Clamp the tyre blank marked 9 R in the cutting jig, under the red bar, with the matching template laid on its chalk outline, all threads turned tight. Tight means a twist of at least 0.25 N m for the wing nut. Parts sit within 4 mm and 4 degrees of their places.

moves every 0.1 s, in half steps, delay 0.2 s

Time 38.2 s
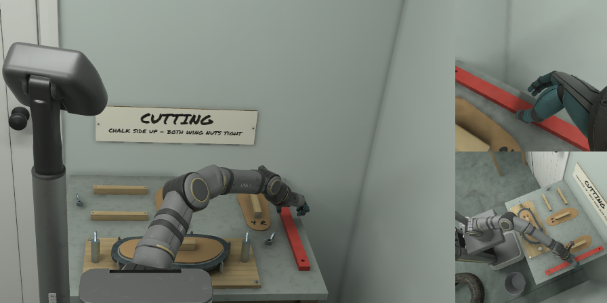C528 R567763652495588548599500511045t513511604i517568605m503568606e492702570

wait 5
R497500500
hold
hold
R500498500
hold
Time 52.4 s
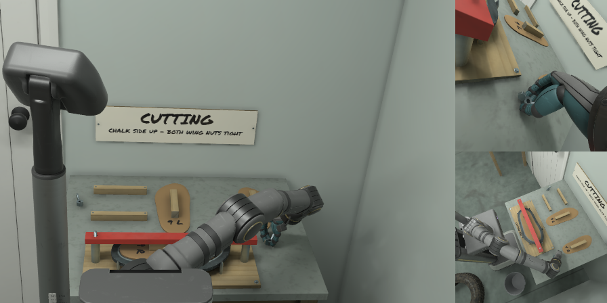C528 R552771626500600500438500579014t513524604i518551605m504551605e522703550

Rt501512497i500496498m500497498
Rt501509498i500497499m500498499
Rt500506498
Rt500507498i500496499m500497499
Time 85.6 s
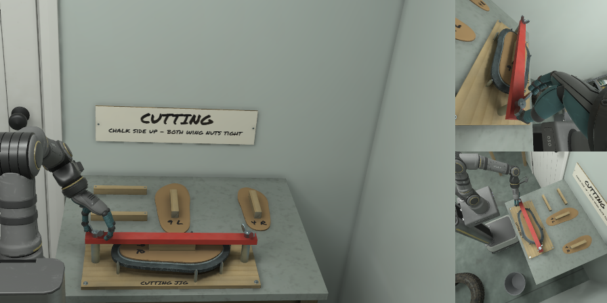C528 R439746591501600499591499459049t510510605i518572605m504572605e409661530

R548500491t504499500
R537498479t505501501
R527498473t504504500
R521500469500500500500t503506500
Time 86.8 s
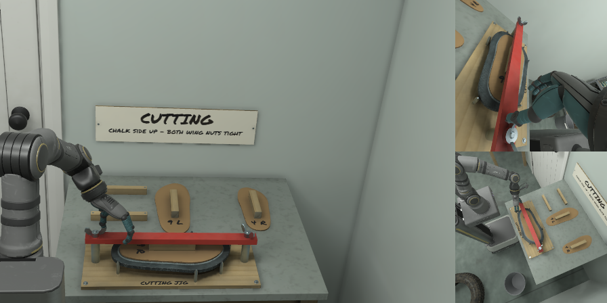C528 R450746587500600500591500459061t524498604i518572605m504572605e412660527

Rt485523499
Rt483525499
Rt482526498
Rt482527498
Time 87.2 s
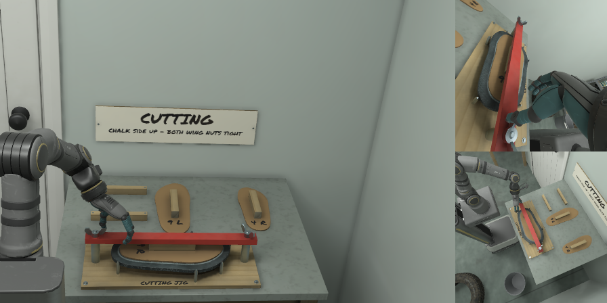C528 R450746587500600500591500459061t524499604i518572605m504572605e412660527

Rt482528497
Rt481529496
Rt480530495
Rt480531495
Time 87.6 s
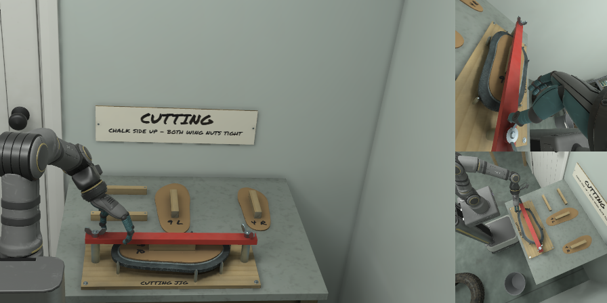C528 R450746587500600500591500459059t521500604i518572605m504572605e412660528

Rt480531494
Rt480531494
R509500482t480532494
R508500485t481532493
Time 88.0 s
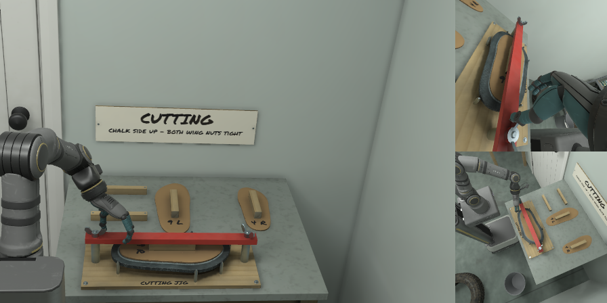C528 R450746587500600501591500459057t519502604i518572605m504572605e412660528

R508500488t481533493
R507500496t482533493
R505498503t482533492
R505494509
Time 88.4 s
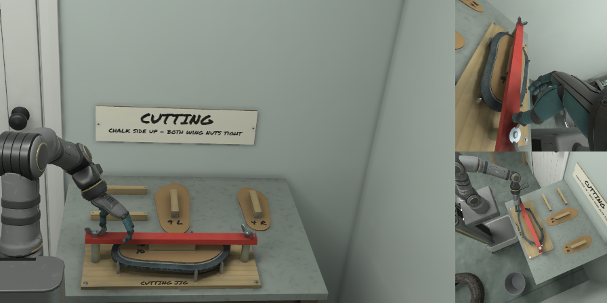C528 R450746588500600501591500458055t515504604i518572605m504572605e412661528

R505486509t486530492
R503468503
R499450493t490517494
R490430482t505479505i500505500m500506500
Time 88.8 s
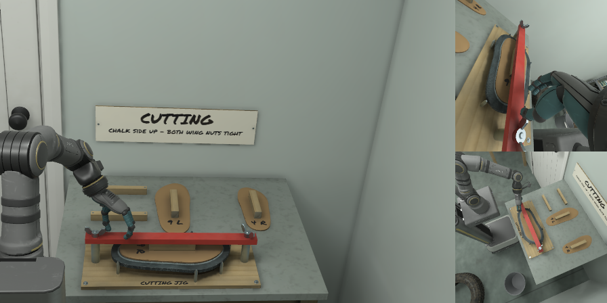C528 R450745591500600500591499458032t503527601i518572605m504572605e411662531

R486420468t509466507i500511500m500511500
R483416454t511466507i500511501m500513500
R484424453t509476502
R488442463t507486500i500504500
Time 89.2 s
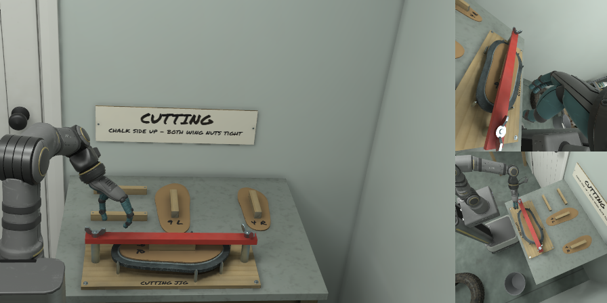C528 R449734588500600500591500459046t502518603i518576605m503577605e414659523

R491464476
R495482488
hold
hold
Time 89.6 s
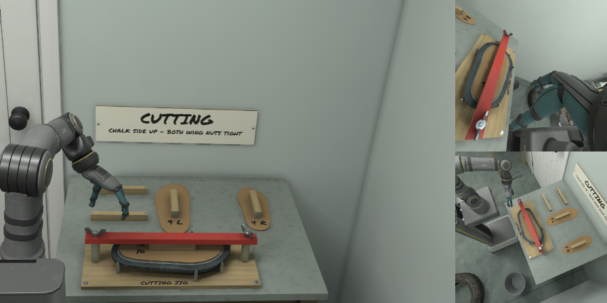C528 R446722580500600500592500460079t512494604i518585606m503585605e418658512

hold
hold
hold
R500502503
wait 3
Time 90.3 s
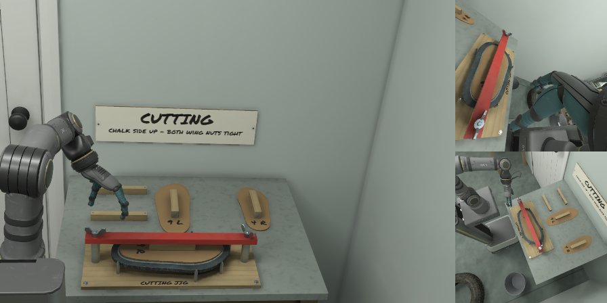C528 R446722580500600500591500460080t513493604i518585606m503586605e418658512

hold
hold
hold
hold
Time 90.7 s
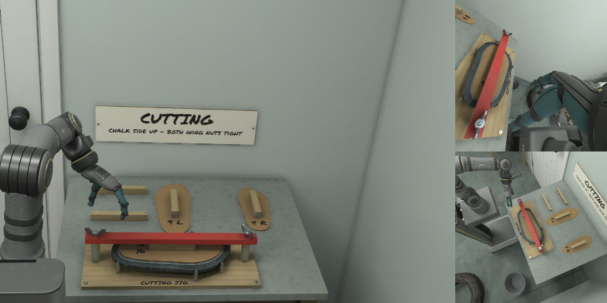C528 R446722580500600500591500460080t513493604i518585606m503586605e418658512

hold
hold
hold
hold
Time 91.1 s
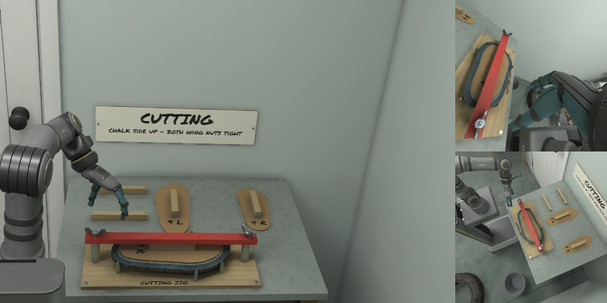C528 R446722580500600500591500460080t513493604i518585606m503586605e418658512

done
